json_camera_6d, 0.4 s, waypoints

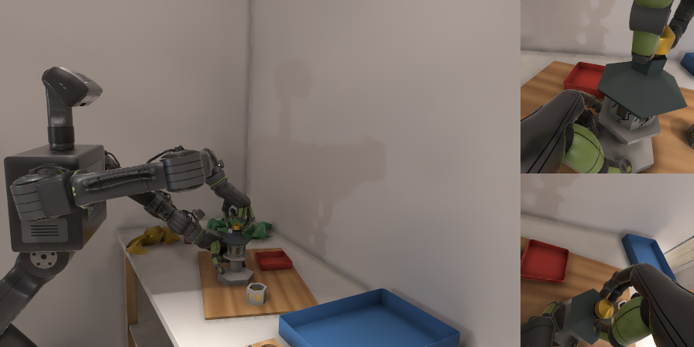R -72 161 1231, -6 98 21, 98 9 -17, 31, tips 15 24 124, 24 70 126, 6 70 125, -10 40 66, -21 39 59. L -90 300 1273, 43 83 -35, -75 11 -65, 48, tips 21 -4 124, 18 -90 125, 6 -44 73, -10 -41 64, -21 -39 58. Base. Camera 569, 3 -98 -18
{"right": {"position": [-0.072, 0.161, 1.231], "rotation": [0.188, -0.200, 0.962, 0.981, 0.094, -0.172], "gripper": 0.031, "thumb": [0.015, 0.024, 0.124], "index": [0.024, 0.070, 0.126], "middle": [0.006, 0.070, 0.125], "ring": [-0.010, 0.040, 0.066], "little": [-0.021, 0.039, 0.059]}, "left": {"position": [-0.090, 0.300, 1.273], "rotation": [0.496, -0.545, -0.676, -0.755, 0.114, -0.646], "gripper": 0.048, "thumb": [0.021, -0.004, 0.124], "index": [0.018, -0.090, 0.125], "middle": [0.006, -0.044, 0.073], "ring": [-0.010, -0.041, 0.064], "little": [-0.021, -0.039, 0.058]}, "base": [0.000, 0.000, 0.000]}

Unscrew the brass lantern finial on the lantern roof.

{"right": {"position": [-0.072, 0.161, 1.231], "rotation": [0.871, -0.055, 0.488, 0.488, 0.202, -0.849], "gripper": 0.022, "thumb": [0.015, 0.028, 0.125], "index": [0.024, 0.064, 0.126], "middle": [0.006, 0.066, 0.126], "ring": [-0.010, 0.040, 0.065], "little": [-0.021, 0.039, 0.059]}, "left": {"position": [-0.092, 0.309, 1.276], "rotation": [0.513, -0.536, -0.671, -0.754, 0.092, -0.650], "gripper": 0.044, "thumb": [0.015, -0.007, 0.124], "index": [0.015, -0.086, 0.126], "middle": [0.006, -0.044, 0.072], "ring": [-0.010, -0.041, 0.064], "little": [-0.021, -0.039, 0.058]}, "base": [0.000, 0.000, 0.000]}
